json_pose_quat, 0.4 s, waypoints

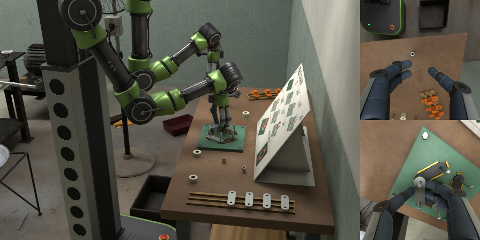R 412 137 42, 0 -1 -100, 72 -69 0, 18, tips 0 -18 145, 12 18 146, -12 16 146. L 292 471 96, 0 0 -100, 1 100 0, 33, tips 0 26 145, 12 -25 147, -12 -25 147. Base. Camera 825 -1350 820, -32 84 -44, 94 35 -3
{"right": {"position": [0.412, 0.137, 0.042], "rotation": [0.002, 0.920, 0.392, -0.002], "gripper": 0.018, "thumb": [0.000, -0.018, 0.145], "index": [0.012, 0.018, 0.146], "middle": [-0.012, 0.016, 0.146]}, "left": {"position": [0.292, 0.471, 0.096], "rotation": [0.000, 0.003, 1.000, -0.002], "gripper": 0.033, "thumb": [0.000, 0.026, 0.145], "index": [0.012, -0.025, 0.147], "middle": [-0.012, -0.025, 0.147]}, "base": [0.000, 0.000, 0.000]}

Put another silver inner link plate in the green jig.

{"right": {"position": [0.412, 0.137, 0.034], "gripper": 0.003, "thumb": [0.000, -0.013, 0.143], "index": [0.012, 0.013, 0.145], "middle": [-0.012, 0.011, 0.144]}, "left": {"thumb": [0.000, 0.025, 0.146], "index": [0.012, -0.024, 0.146]}}
